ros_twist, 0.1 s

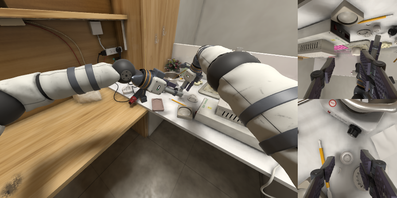R 643 -290 826, 28 9 -96, 50 -86 7, 46. L 486 -163 925, 23 -83 -50, 96 29 -3, 46. Camera 148 -10 1156, 78 -10 -61, -12 -99 0

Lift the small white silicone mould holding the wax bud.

right_twist: {linear: {x: 0.000, y: 0.000, z: 0.000}, angular: {x: 0.00, y: 0.00, z: 0.00}}
right_gripper: {position: 0.046}
left_twist: {linear: {x: -0.008, y: -0.008, z: 0.003}, angular: {x: -0.05, y: -0.07, z: -0.05}}
left_gripper: {position: 0.046}
